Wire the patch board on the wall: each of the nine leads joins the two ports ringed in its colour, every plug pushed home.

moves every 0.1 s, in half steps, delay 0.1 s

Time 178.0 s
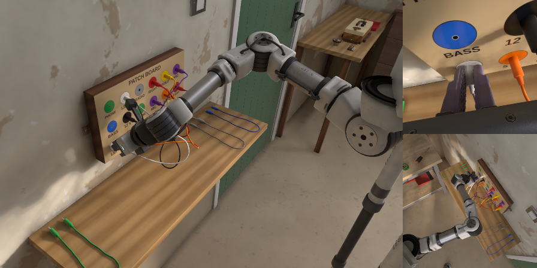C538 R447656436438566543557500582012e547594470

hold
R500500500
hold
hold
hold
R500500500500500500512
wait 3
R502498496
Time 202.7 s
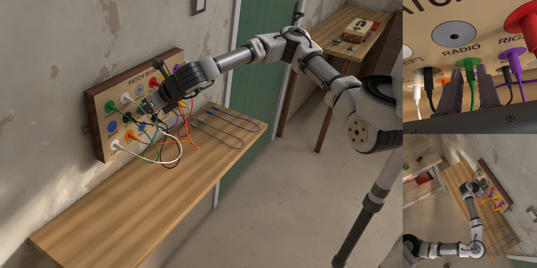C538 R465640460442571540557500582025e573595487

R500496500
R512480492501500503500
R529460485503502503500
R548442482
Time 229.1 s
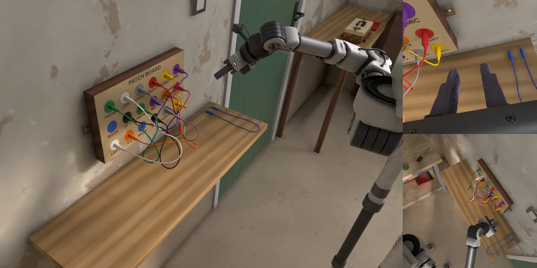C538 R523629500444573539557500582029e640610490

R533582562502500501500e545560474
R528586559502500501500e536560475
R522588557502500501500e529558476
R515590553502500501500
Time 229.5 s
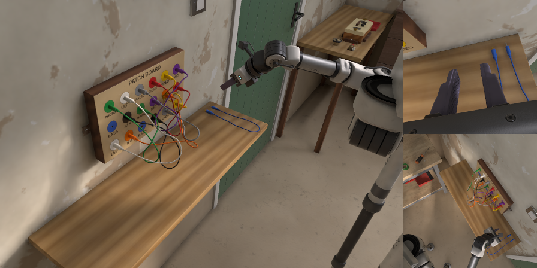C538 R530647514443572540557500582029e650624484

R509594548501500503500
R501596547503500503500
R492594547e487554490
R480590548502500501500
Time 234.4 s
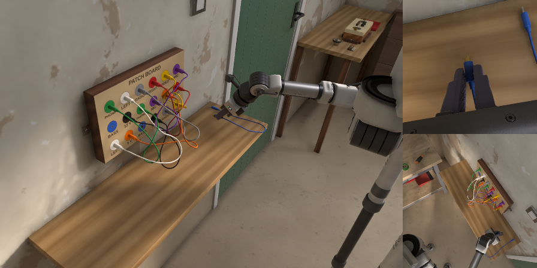C538 R526679511451581532554500584012e645637484

R493504396489494486500e472496513
R492504397489496486500e464494516
R492504397491496485500e454496519
R489506398493496486500e450500519
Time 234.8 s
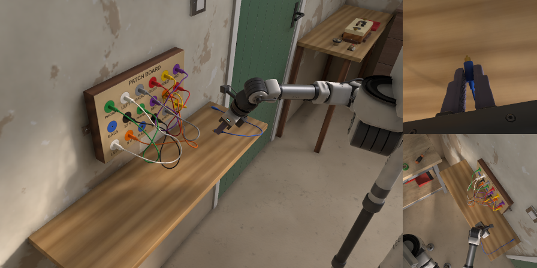C538 R525680488460588524551501586012e639636486

R485506398492498488500e439502518
R480506400493498490500e429506516
R474506402496500494500e423514513
R466504405e413518508
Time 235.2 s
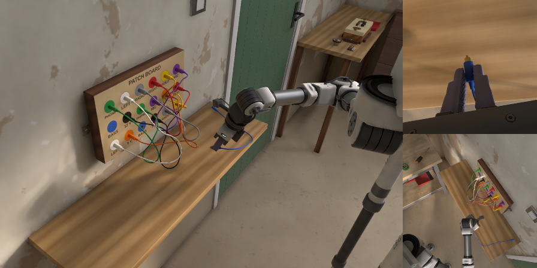C538 R521681466467592519550500587012e626636490

R458502408501504503500
R449500415503506508500
R439500421508506512500e392516490
R431498435513508519500e396520483
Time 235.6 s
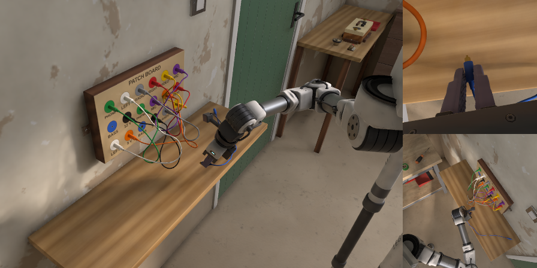C538 R512682447465591522553500585012e605639491

R425494452517508525500e408516480
R435494479515504525500
R452494500511502518500
R475496506506500511500
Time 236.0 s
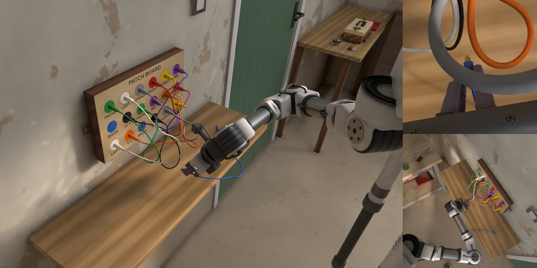C538 R497681439452581533557500582012e585642487

hold
R500500500
hold
R499500502
R492500512502502501500
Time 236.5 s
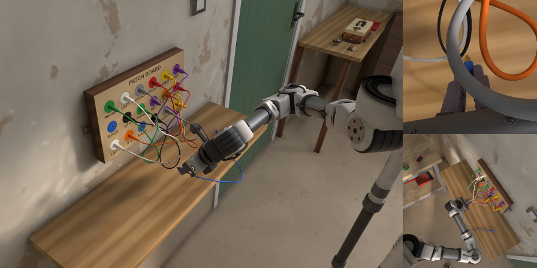C538 R495680439449579534557501582012e584642487

R483500523505502504500
R472502531506500507500
R466502540506500507500e507496503
R462498540506500507500e504500502
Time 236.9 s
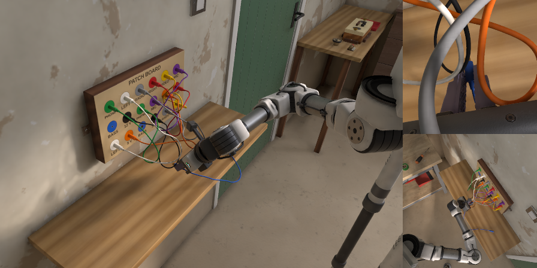C538 R490681445447576537557500582012e584641487

R459496536504500506500
R457494531504500506500
R458488529504500506500
R458480525
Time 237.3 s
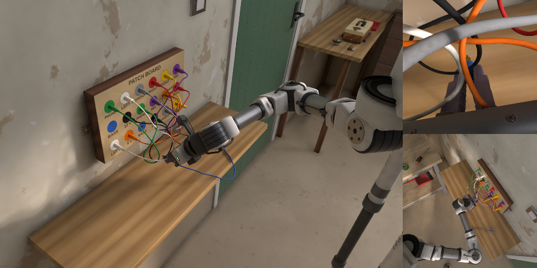C538 R481680452444572540558500582012e584640488

R460472519501500503500
R467462514e479486497
R473456505502500501500
R480452504
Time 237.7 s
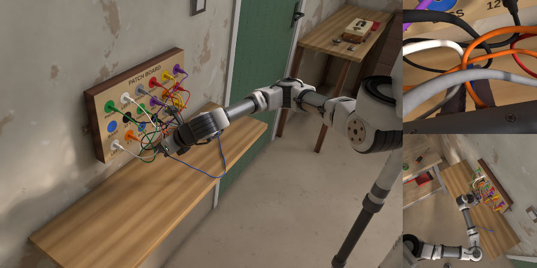C538 R473673456442571540558500582012e580636487

R484448501
R487448500
R488450501
R490458502502500501500e489484499
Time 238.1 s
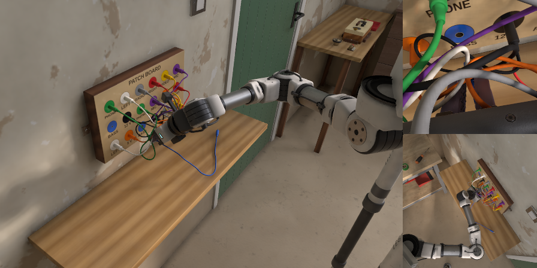C538 R470662456442571541558500582012e575630488

R492468503
R496482500
hold
R500500500
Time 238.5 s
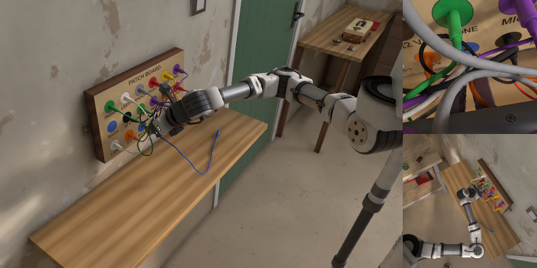C538 R469656457442570541558499582012e574627487

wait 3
R499500502
R497500507
R494500508
R492500507
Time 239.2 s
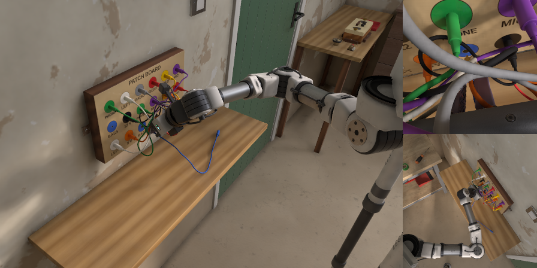C538 R468656458442570542558499582012e574627488

R490500507
R490500508
R490500508
R491500509
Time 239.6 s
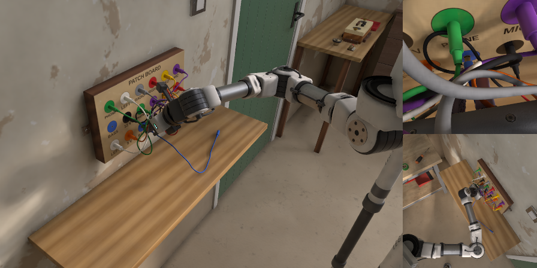C538 R466656459442570541557499582012e573627487

R489500510
R488500512
R485500513
R483500514
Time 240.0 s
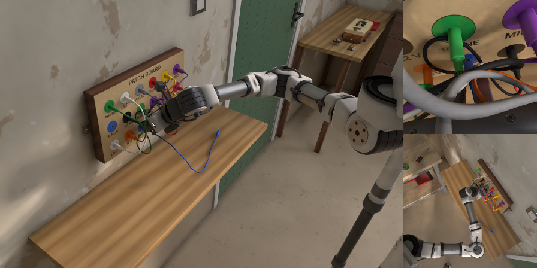C538 R465656459442571541557499582012e573626487

R483500514
R481500518
R477500520
R499502502501500503500
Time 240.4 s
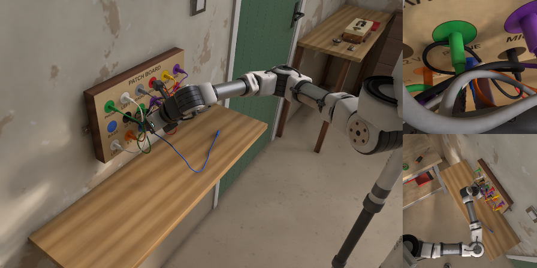C538 R465656460443572540557499582012e572626487

hold
hold
hold
hold
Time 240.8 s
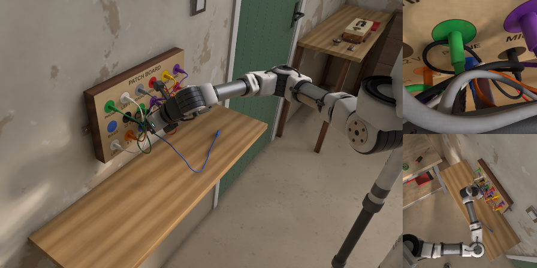C538 R465656460442571541557500582012e572626487

hold
R500500500
hold
hold
hold
R500502500500500500514
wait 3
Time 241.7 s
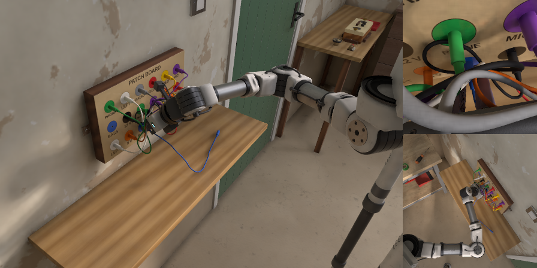C538 R465656460442571541557500582019e572626487

R503500497
R518502490502500501500
R533504482500500500500
R544508472
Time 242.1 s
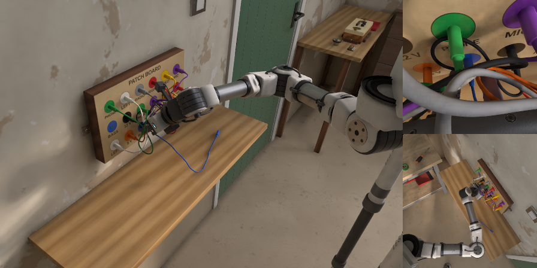C538 R466657459442570541557499582026e573626487

R551512466497500497500
R552516464495500496500e516516503
R553520465496502494500e514520502
R553524465494502493500e513516501
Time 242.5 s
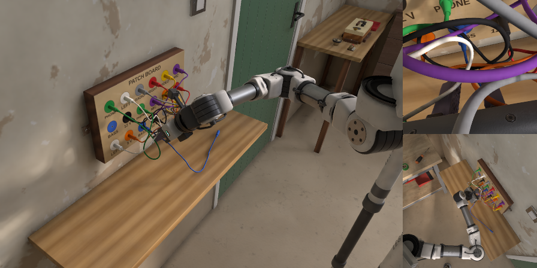C538 R477659452443572540557500582026e577628489

R552526464493500490500e511514501
R551528466493500490500e510520498
R548528472493500490500
R539526478493500490500
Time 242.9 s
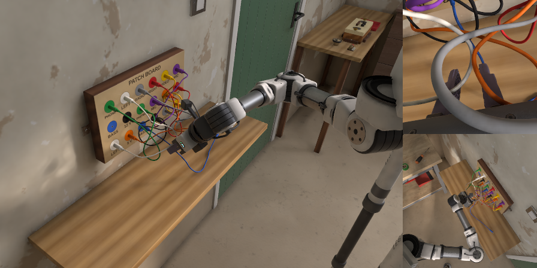C538 R488664444447576537558500582026e580632489

R525518483494500493500
R512508492
hold
hold
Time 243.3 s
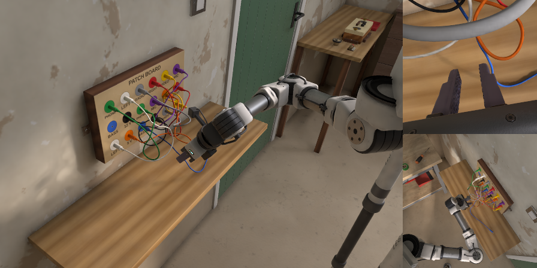C538 R494668441451580534557500582026e581634489

hold
hold
hold
hold
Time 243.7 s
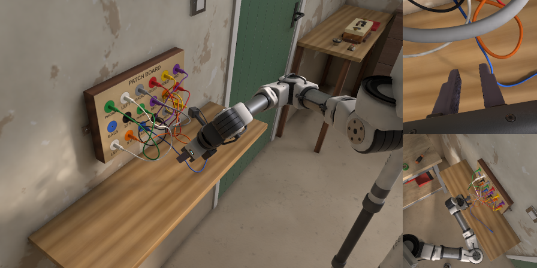C538 R494668441451580534557500582026e581634489

hold
R516508503496506494500e506486507
R537518510491512487500e515474511
R554522527489518486500
R564524543487526485500
R565520556490532489500e561492515
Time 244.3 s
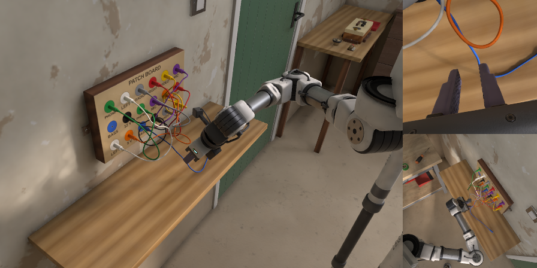C538 R501671444460585533564500577026e586631491

R559516562494534493500e561472517
R551514565499534497500e557484511
R542512566500534500500e550494505
R535508562504536502500e536474508
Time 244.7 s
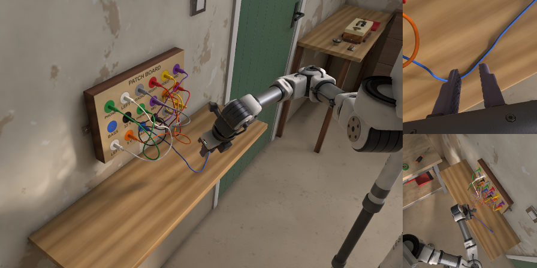C538 R514675457473589537581500559026e599629494

R532506561507536503500e523462506
R524506557509534504500e513458506
R521506556512532503500e505458504
R517506554514532502500e494460504
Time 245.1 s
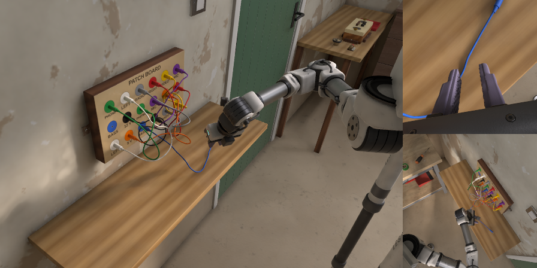C538 R521677470482587547594500535026e605622495

R515506553514534502500e486456502
R513508554513534501500e479456502
R511506553513532501500e476458500
R507508552515532500500e469464497
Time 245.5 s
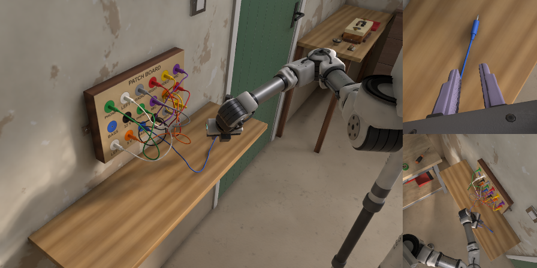C538 R525679482494581558599500511026e603612496

R506512549515532500500e460470495
R502516543513532500500e454476494
R500516539512532499500e449480492
R496520529508528497500e455500493
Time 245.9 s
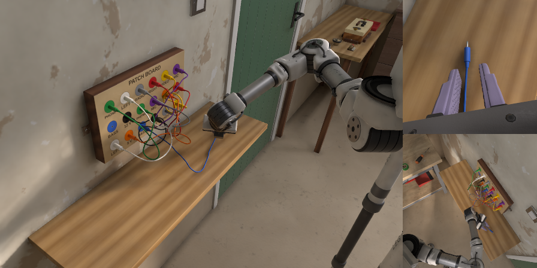C538 R526681493509574566599500486026e594605495

R494516517505520498500e462500491
R497510507503510499500e478496494
hold
hold
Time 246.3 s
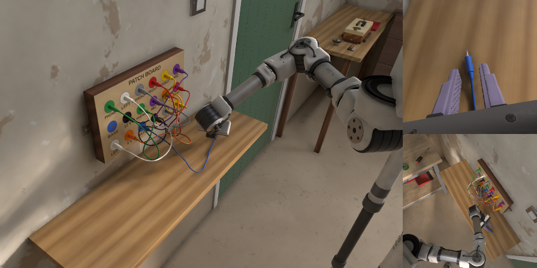C538 R525685497521571567596500471026e586605493

hold
R505516513500500500496
R510530527
R510532527
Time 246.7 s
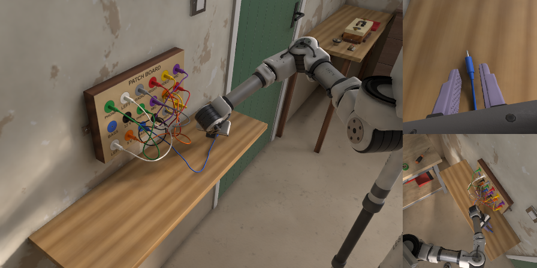C538 R525686498521571567596500471026e587605493

R505524518
R504514506
hold
hold
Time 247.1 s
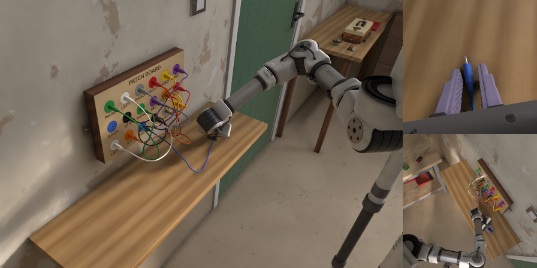C538 R526691502521571567596500471022e588607493

R500504500500500500500
hold
hold
R502504501500500500478
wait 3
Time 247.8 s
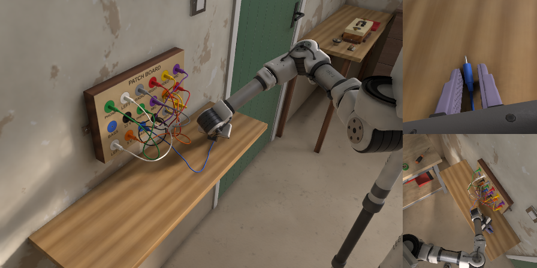C538 R527691502521570568596500471018e588607493

hold
R499504502
R498498499
R497490497
R495478491
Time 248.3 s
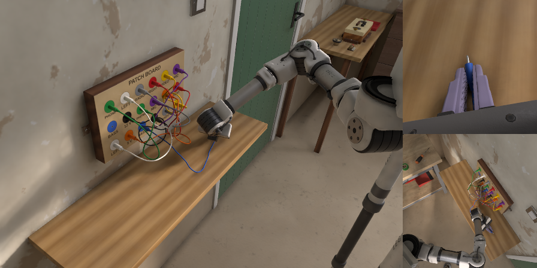C538 R526691502521571568596500471010e588607493

R496470485
R494472480
R493478481
R496488489
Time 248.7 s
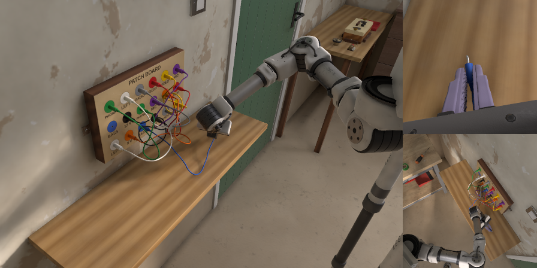C538 R525685498521571568596500471010e587604493

R498496495
hold
hold
hold
R501492494497492501500
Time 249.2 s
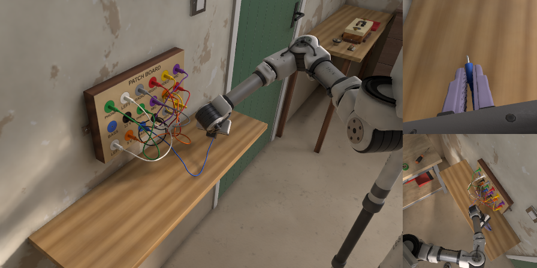C538 R525684497521571568596500471010e587603493

R498484486493482501500
R497478479490474502500e535480505
R495476472488470503500
R495480467486468502500
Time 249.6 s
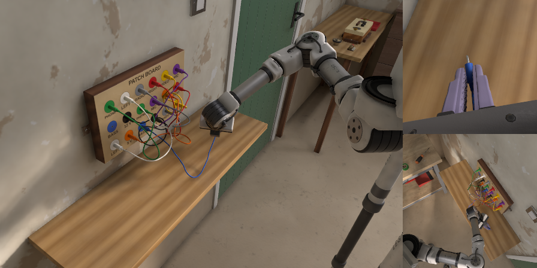C538 R524680494510575566599500485010e591600493

R494482464485466500500
R492486459486466498500
R491488456486468498500
R490490454486468498500
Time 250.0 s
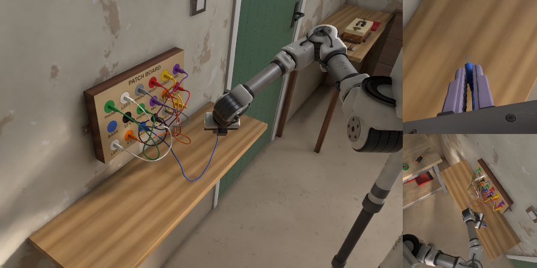C538 R523676485494581558599500511010e598595494

R489492453486468498500
R488494450486466498500
R487496448486466496500e509498500
R483496442489466495500e496502500
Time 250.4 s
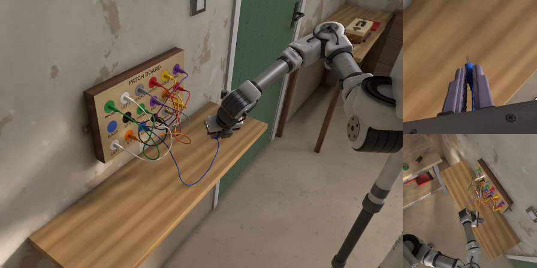C538 R521675475482587546593500536010e602593494

R479496435491466496500e483500499
R475498429491466496500e472500498
R471498425494466495500e460504497
R464498420495468496500
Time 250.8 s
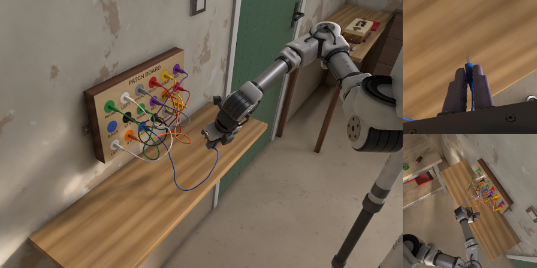C538 R516674460475590535581500559010e599593493

R459498417496472498500
R453498419499476502500
R453500421501480503500
R449498424503482503500
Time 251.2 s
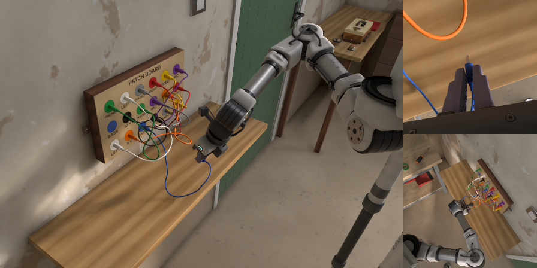C538 R507673442470591528568500574010e585594491

R446496427505486504500
R443496428504490506500
R442494429506492507500
R438490434507494510500e423508456
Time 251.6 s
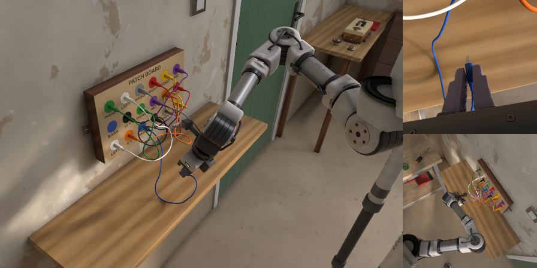C538 R495673426464589527560500580010e566595484

R433484441507494510500e430508455
R429476448506496511500
R427468458508498512500
R427454477511500514500
